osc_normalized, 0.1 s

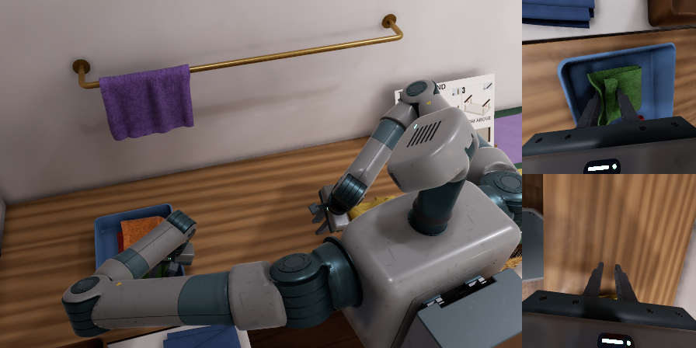R 444 -47 903, 33 8 -94, 93 -19 31, 26. L 504 456 840, 7 36 -93, 18 91 36, 36. Base. Camera -296 489 2099, 62 -29 -73, -42 -91 0

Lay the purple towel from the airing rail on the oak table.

[0.000, 0.000, 0.000, 0.000, 0.000, 0.000, 0.59, -0.005, -0.018, 0.003, -0.051, 0.008, 0.002, 0.44, 0.000, 0.000, 0.000]
